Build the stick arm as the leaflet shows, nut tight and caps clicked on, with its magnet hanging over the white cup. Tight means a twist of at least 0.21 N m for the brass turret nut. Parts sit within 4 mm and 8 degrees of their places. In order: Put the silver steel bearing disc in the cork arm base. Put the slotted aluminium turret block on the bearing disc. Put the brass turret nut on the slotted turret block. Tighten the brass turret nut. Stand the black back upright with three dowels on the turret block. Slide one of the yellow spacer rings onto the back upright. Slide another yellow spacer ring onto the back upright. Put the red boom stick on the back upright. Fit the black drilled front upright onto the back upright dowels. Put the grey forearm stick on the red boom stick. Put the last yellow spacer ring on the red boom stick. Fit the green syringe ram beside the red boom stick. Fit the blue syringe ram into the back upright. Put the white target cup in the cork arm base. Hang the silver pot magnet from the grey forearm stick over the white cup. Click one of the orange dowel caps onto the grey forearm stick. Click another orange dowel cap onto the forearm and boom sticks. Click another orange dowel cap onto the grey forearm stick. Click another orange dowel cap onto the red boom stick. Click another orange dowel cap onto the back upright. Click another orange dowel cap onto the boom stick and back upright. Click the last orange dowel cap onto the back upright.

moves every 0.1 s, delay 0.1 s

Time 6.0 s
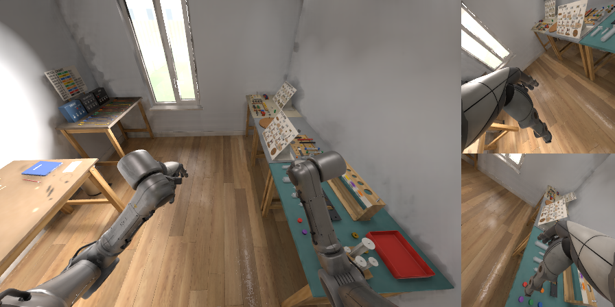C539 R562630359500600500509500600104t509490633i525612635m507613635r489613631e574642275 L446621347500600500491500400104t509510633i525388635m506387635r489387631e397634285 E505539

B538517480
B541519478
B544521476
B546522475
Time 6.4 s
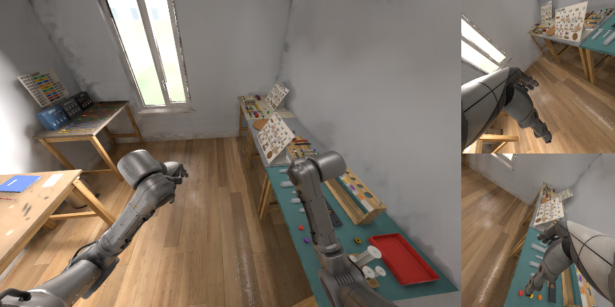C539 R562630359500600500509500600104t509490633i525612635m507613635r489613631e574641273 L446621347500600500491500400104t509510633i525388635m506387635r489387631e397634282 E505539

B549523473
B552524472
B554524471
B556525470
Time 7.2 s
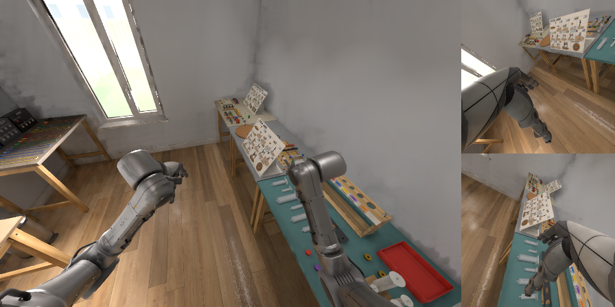C539 R562630359500600500509500600104t509490633i525612635m507613635r489613631e575641272 L446621347500600500491500400104t509510633i525388635m506387635r489387631e398634280 E505539

B561528467
B562528467
B562528466
B562528466
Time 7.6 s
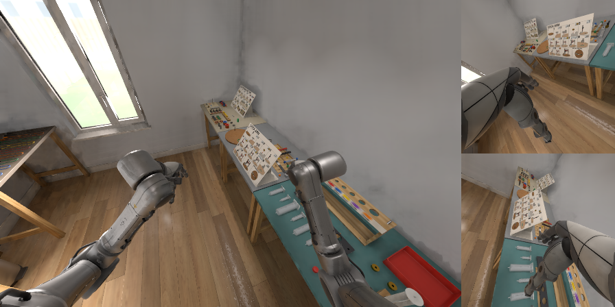C539 R562630359500600500509500600104t509490633i525612635m507613635r489613631e575642272 L447621347500600500491500400104t509510633i525388635m506387635r489387631e398634280 E505539

B562528467
B561528468
B560528468
B559527468
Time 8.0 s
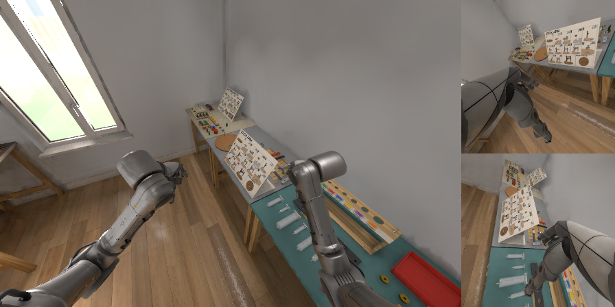C539 R562630359500600500509500600104t509490633i525612635m507613635r489613631e575641272 L446621347500600500491500400104t509510633i525388635m506387635r489387631e398634280 E505539

B558526469
B556525470
B553524471
B552524472
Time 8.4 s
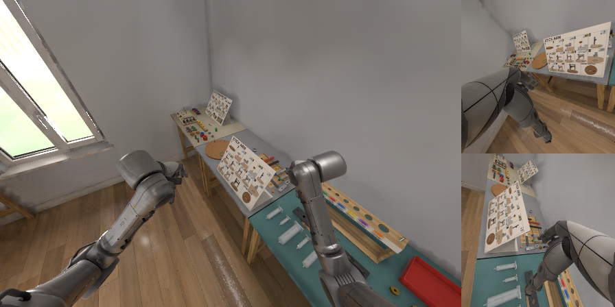C539 R562630358500600500509500600104t509490633i525612635m507613635r489613631e574641274 L446622347500600500491500400104t509510633i525388635m506387635r489387631e397634284 E505539

B549523474
B546522475
B543520477
B541519478
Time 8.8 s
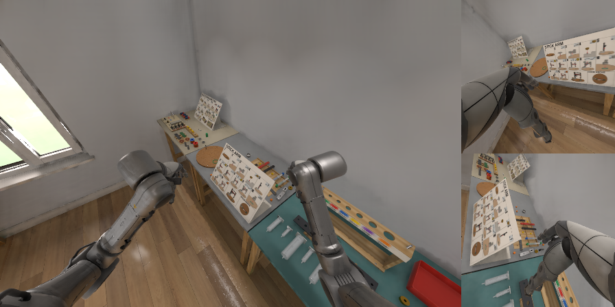C539 R562630358500600500509500600104t509490633i525612635m507613635r489613631e575642272 L446622347500600500491500400104t509510633i525388635m506387635r489387631e398634281 E505539

B538517480
B534516481
B530514484
B527513486
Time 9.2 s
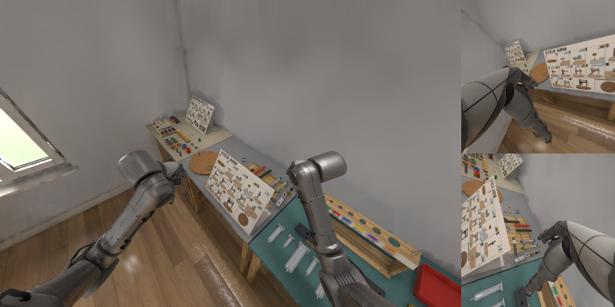C539 R562631358500600500509500600104t509490633i525612635m507613635r489613631e574641274 L446622347500600500491500400104t509510633i525388635m506387635r489387631e397634284 E505539

B523511488
B519509489
B515508491
B511506494
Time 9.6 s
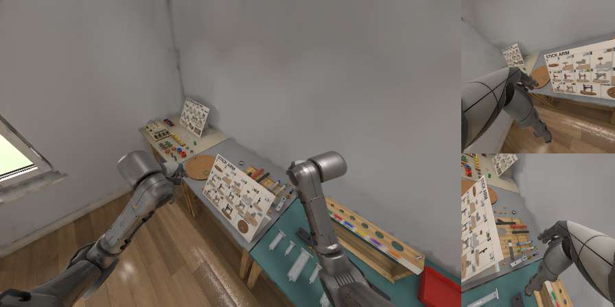C539 R562630358500600500509500600104t509490633i525612635m507613635r489613631e574642274 L446622347500600500491500400104t509510633i525388635m506387635r489387631e397634284 E505539

B508503496
hold
hold
hold
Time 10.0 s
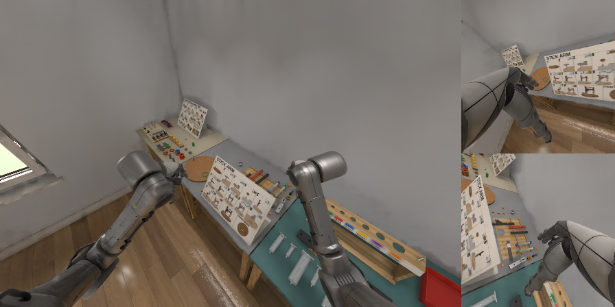C539 R562630358500600500509500600104t509490633i525612635m507613635r489613631e574642274 L446621347500600500491500400104t509510633i525388635m506387635r489387631e397634284 E505539

hold
hold
hold
E497505
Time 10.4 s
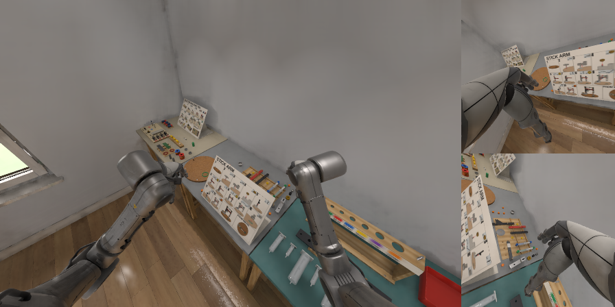C539 R562630359500600500509500600104t509490633i525612635m507613635r489613631e574641274 L446621347500600500491500400104t509510633i525388635m506387635r489387631e397634284 E505539

E486525
E471551
E460569
E461567
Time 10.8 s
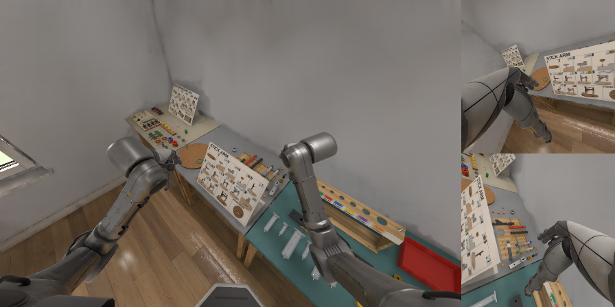C546 R553628364500600500502500600104t509490633i525612635m507613635r489613631e571639281 L438619344500600500498500400104t509510633i525388635m506387635r489387631e394632278 E501547

E474546
hold
hold
hold
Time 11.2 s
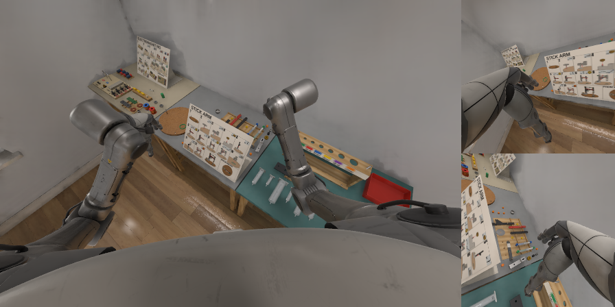C558 R538625372500600500490500600104t509490633i525612635m507613635r489613631e565636291 L426616339500600500510500400104t509510633i525388635m506387635r489387631e389629269 E494558

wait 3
E497500
E479501
E448502
E415504
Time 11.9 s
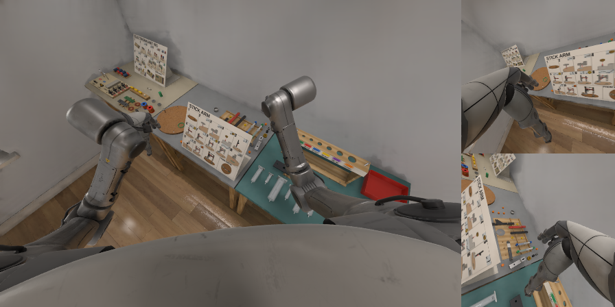C558 R535625373500600500488500599104t509490633i525612635m507613635r489613631e564636293 L424616338500600500512500401104t509510633i525388635m506387635r489387631e388629266 E493558

E391505
E385506
E400505
E431504
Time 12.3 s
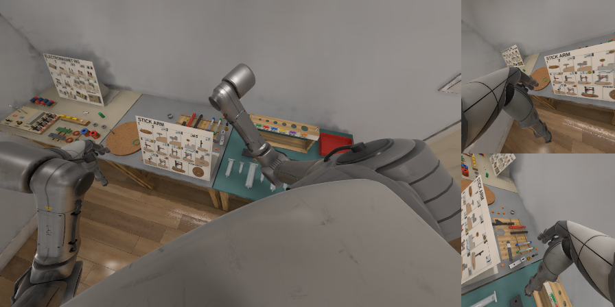C559 R478625378500600500450500587104t509490633i525612635m507613635r489613631e536636315 L389616302500600500550500413104t509510633i525388635m506387635r489387631e385629222 E470559

hold
hold
hold
hold
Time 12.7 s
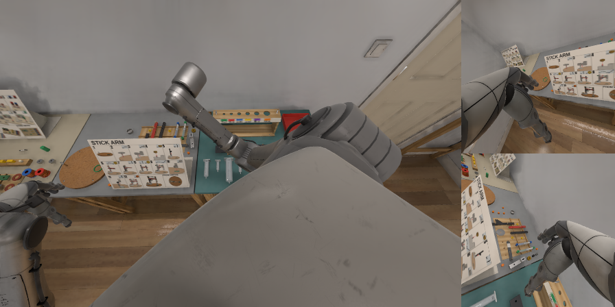C560 R445625370500600500431500573104t509490633i525612635m507613635r489613631e516636323 L377616275500600500569500427104t509510633i525388635m506387635r489387631e391628197 E456560

hold
hold
R503486500498499499500
R505473501496498499500
R505468502496497499500e492481529
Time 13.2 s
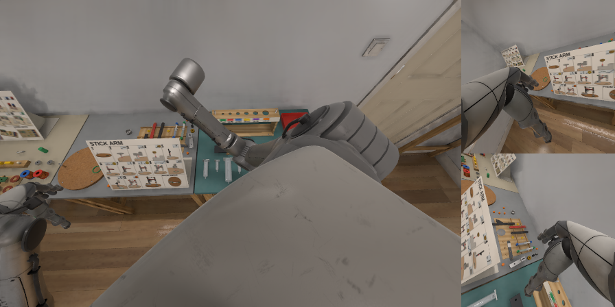C560 R445619370501600497430503571104t509490633i525612635m507613635r489613631e512633326 L377616275500600500569500428104t509510633i525388635m506387635r489387631e391628197 E456560

R504471502497497498500e520471553
R505472502497497498500e534462562
R507469502e529459555
R504462501499501501500e519458546
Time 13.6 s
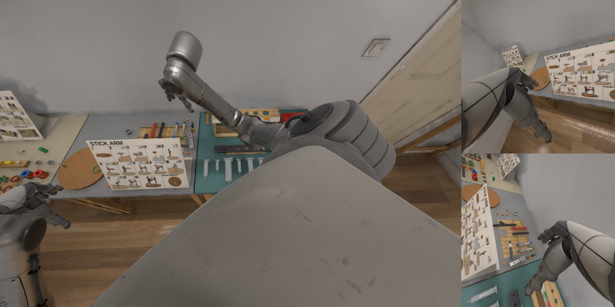C560 R447609370504600494427507568104t509490633i525612635m506613635r489613631e520623343 L377616275500600500569500428104t509510633i525388635m506387635r489387631e391629196 E456560

R498460498502503503500e510459538
R492463494505504503500e503462531
R492475494505503502500e500473521
R497488496e499488509
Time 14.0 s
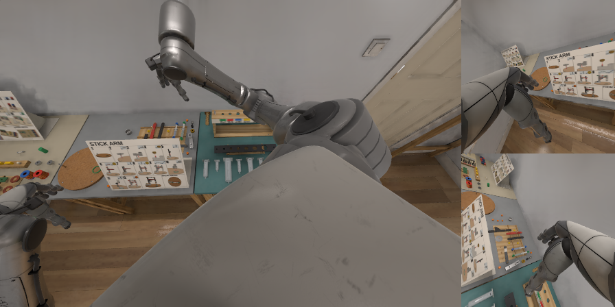C560 R445593370501600500430501572104t509490633i525612635m506613635r489613631e524603362 L377616275500600500569500428104t509510633i525388635m506387635r489387631e391628196 E456560

R501497499500501501500e500498502
hold
hold
B502501501
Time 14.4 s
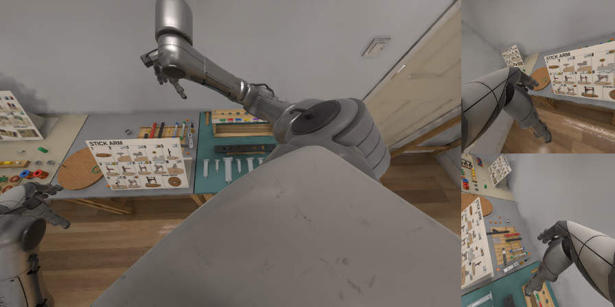C560 R445592370500600500431500572104t509490633i525612635m506613635r489613631e524603362 L377615275500600500569500428104t509510633i525388635m506387635r489387631e391628196 E456560

B507505502
B514509504
B521514507
B527519510
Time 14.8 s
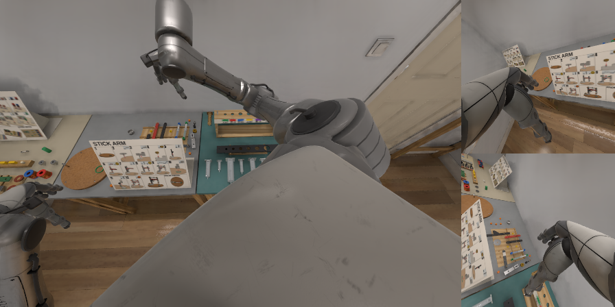C560 R444592370500600500431500572104t509490633i525612635m506613635r489613631e524603362 L376615275500600500569500428104t509510633i525388635m506387635r489387631e390628197 E456560

B533524512
B539527514
B544530515
B547533516
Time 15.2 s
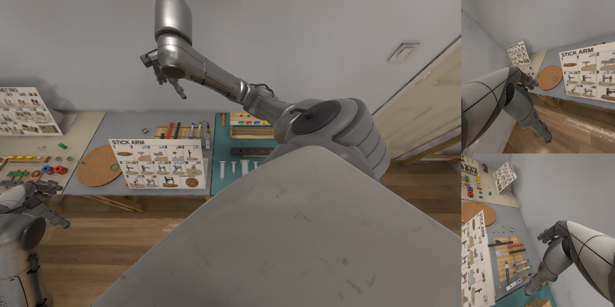C560 R444592370500600500431500572104t509490633i525612635m506613635r489613631e527603361 L376615275500600500569500428104t509510633i525388635m506387635r489387631e393628197 E456560

B550535518
R500499498 B554537519
B555538519
B556539519
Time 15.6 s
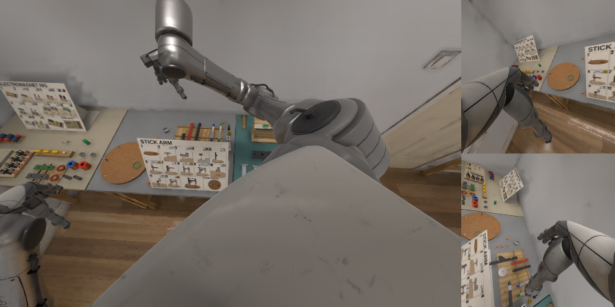C560 R444592370500600500431500572104t509490633i525612635m506613635r489613631e528603361 L376615275500600500569500428104t509510633i525388635m506387635r489387631e394628196 E456560

B555539519
B554538519
B552537519
B549535518
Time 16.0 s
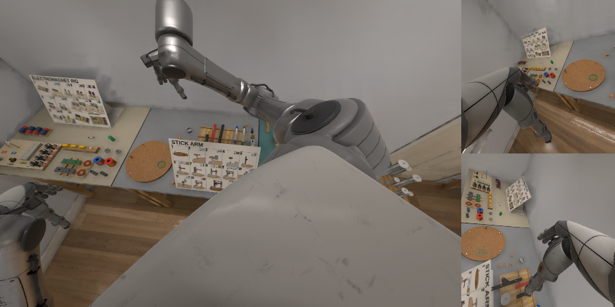C560 R445592369500600500431500572104t509490633i525612635m506613635r489613631e529603361 L377615275500600500569500428104t509510633i525388635m506387635r489387631e395628196 E456560

B545531516
B541528514
B536525512
B530521510
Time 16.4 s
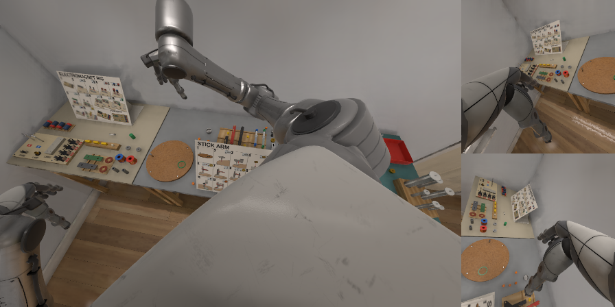C560 R445592369500600500431501572104t509490633i525612635m506613635r489613631e528603361 L377616274500600500569500428104t509510633i525388635m506387635r489387631e394628196 E456560

B524516509
B517512506
B510507504
B505502502
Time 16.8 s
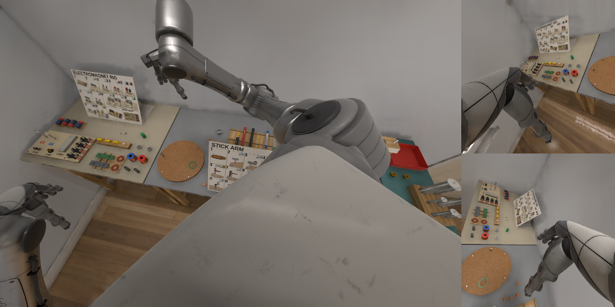C560 R445592369501600500431501572104t509490633i525612635m506613635r489613631e526603362 L377616274501600500569500428104t509510633i525388635m506387635r489387631e393628196 E456560

B507499502
B516498503
B526497505
B535496507
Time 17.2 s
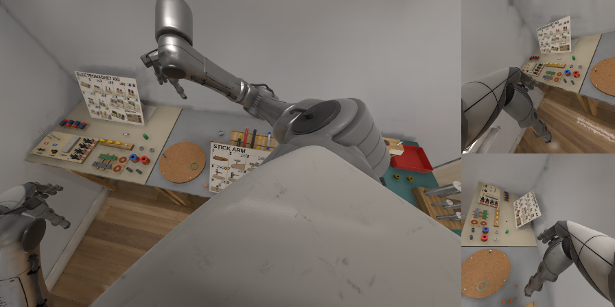C560 R444591370500600500431500572104t509490633i525612635m506613635r489613631e523603363 L376615275500600500569500428104t509510633i525388635m506387635r489387631e390629197 E456560

B543496509
B548495510
B549495510
B549495510
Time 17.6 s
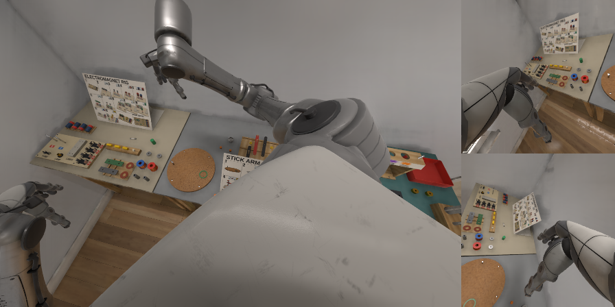C560 R444592370500600500431501572104t509490633i525612635m506613635r489613631e525603361 L377616275500600500569499428104t509510633i525388635m506387635r489387631e391628196 E456560

B547495510
B543495509
B536496508
B528497506
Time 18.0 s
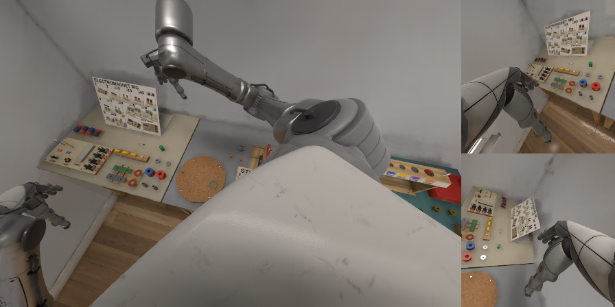C560 R445592369500600499431501572104t509490633i525612635m506613635r489613631e525603361 L377616274500600500569499428104t509510633i525388635m506387635r489387631e392628195 E456560

B518498504
hold
hold
hold
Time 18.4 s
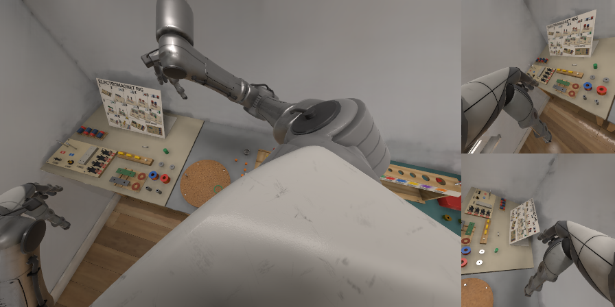C560 R445592369500600500431500572104t509490633i525612635m506613635r489613631e525603361 L377615274500600500569500428104t509510633i525388635m506387635r489387631e392628196 E456560

hold
hold
hold
hold
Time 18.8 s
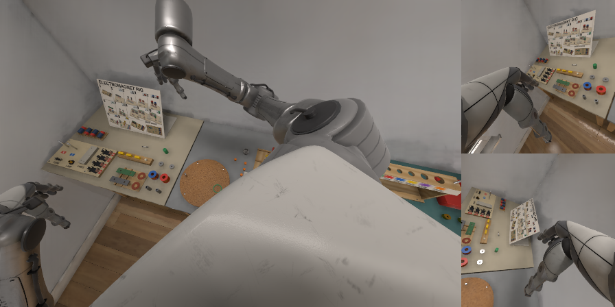C560 R444592370500600500431500572104t509490633i525612635m506613635r489613631e524603362 L376615275500600500569500428104t509510633i525388635m506387635r489387631e391628197 E456560

hold
hold
Rm500499500
Ri497500500m499484499r500491501
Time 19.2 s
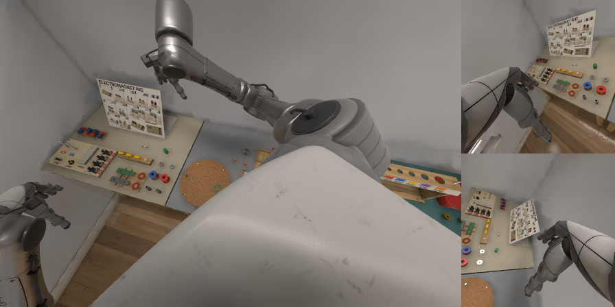C560 R444592370500600500431500572104t509490633i525612635m506613635r489613631e524603362 L377615275500600500569500428104t509510633i525388635m506387635r489387631e391628196 E456560

R500500500i494500500m498457486r499460495
Ri493500499m499441461r500434467
Ri494500499m501454449r500444446
Rm502478461r502472451 L501499499
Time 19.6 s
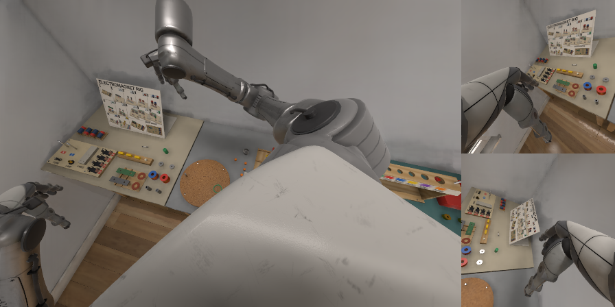C560 R444592370500600500431500572079t509490633i518612634m505559610r487557614e524603362 L377615275500600500569500428104t509510633i525388635m506387635r489387631e391628196 E456560

Rm501495482r501494474
Rm501499494r501498491
Rm500500498r500500495
Rr500501496
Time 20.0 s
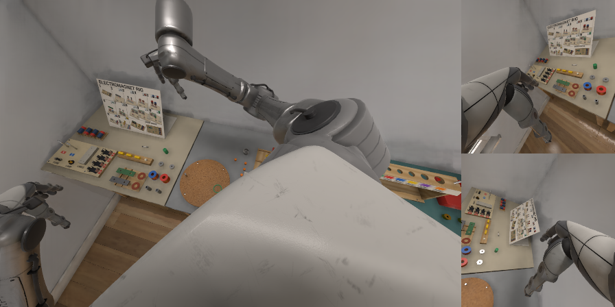C560 R444592370500600500431500572074t509490633i516612634m507547580r489542574e524603362 L377615275500600500569500428104t509510633i525388635m506387635r489387631e391628196 E456560

hold
hold
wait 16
R499512501499497500500t501504501i500492502e515496504
R500527503498493499500t501508501i500489502e534493507
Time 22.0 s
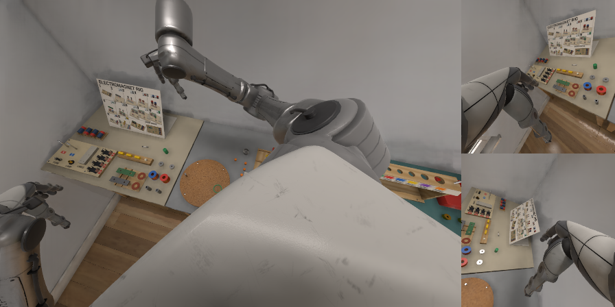C560 R444592370500600500431500572074t509490633i516612634m507547580r489543571e527602363 L377615275500600500569500428104t509510633i525388635m506387635r489387631e391628197 E456560

R510539503499492500500t501510500i500487501e548499501
R521544501501491503500t502511500i500488499e554513489
R532544497503488505500t502510500i500490496
R538542494505486505500t502510497i500490493
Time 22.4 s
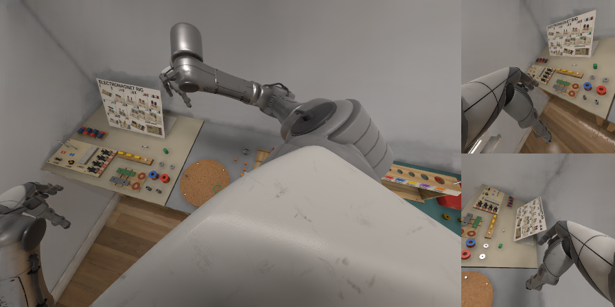C560 R448607371500600499423501564055t510501634i516597635m507547580r489543571e542603361 L377616275500600500569500428104t509510633i525388635m506387635r489387631e391628196 E456560

R541539493506485505500t502510493i500491490
R542538493506484506500t503510490i501490492
R542537493506484506500t503510491i501490495
R543537493506484506500t502510495i500494499
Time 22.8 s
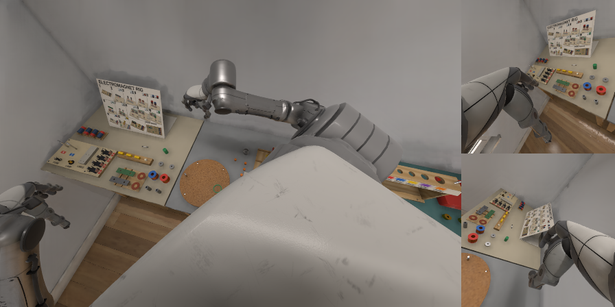C560 R464624369492599506411490545035t513514628i516584625m507547580r489543571e572609348 L376615275500600500569500428104t509510633i525388635m506387635r489387631e391628197 E456560

R543537493506483506500t502508498
R543536493506483506500i500496500
R543534492506483506500t501504500
R544534492506483506500t499498502i501493498m500500499r500500499
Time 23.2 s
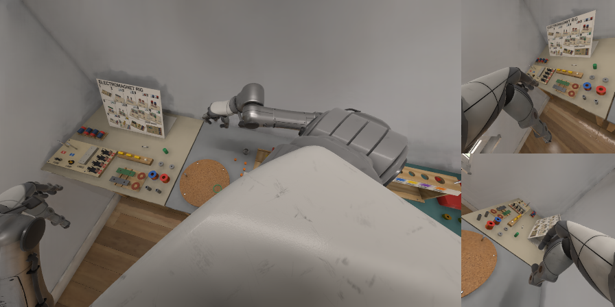C560 R481640367481597512404479520022t515524622i517577624m507547580r489543571e599602331 L376615275500600500569500428104t509510633i525388635m506387635r489387631e390628197 E456560

R544533491505483505500t499494500i500499500m500499500r500501500
R542532490504483505500t500497499m500500501r500500501
R536526491504485504500t501503499m500500501r500500501
R531521494503488502500t501509498i501495498m500500499r500500499
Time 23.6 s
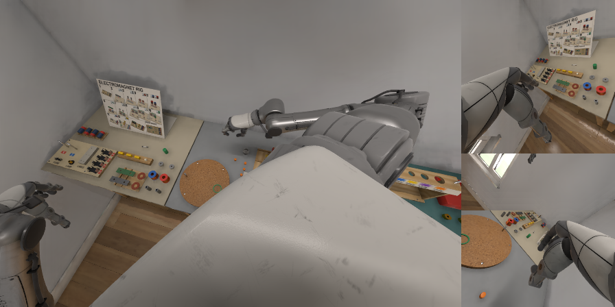C560 R499655363470594514405471493023t515521623i517573624m507547580r489544571e612577331 L376615275500600500569500428104t509510633i525388635m506387635r489387631e390628197 E456560

R530518495503490501500t500501500i500501500m500500499r500500499e476451538
R536520493503488501500t500501500i500501500e481470524 Le500499500
R542523486503485500500m500500501r500500501e486487516
R547524483503483499500t500501500e492496508 Le501501502
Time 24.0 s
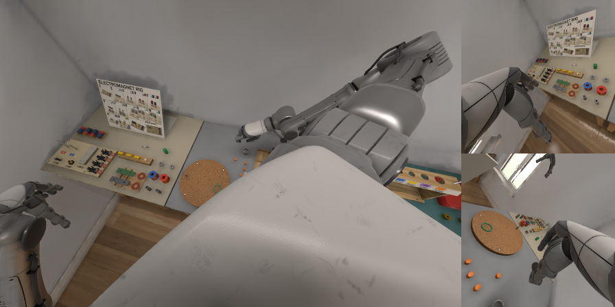C560 R514664361465593514408469475018t516526622i518574623m507547580r489544571e606556345 L376616275500600500569500428104t509510633i525388635m506387635r489387631e390628196 E456560

R547524482502483499500
R546523480501483498500
R546522479501483496500
R545518479502483494500
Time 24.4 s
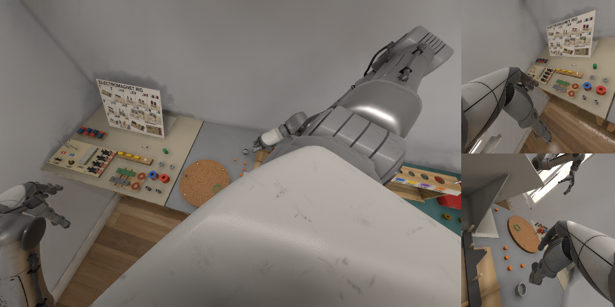C560 R534674354463593509417472453018t516526622i518574623m507547580r489544572e603556347 L376615275500600500569500428104t509510633i525388635m506387635r489387631e390628197 E456560

R545516478501484493500
R545513476501485491500
R545511474501485490500
R545511474501485489500
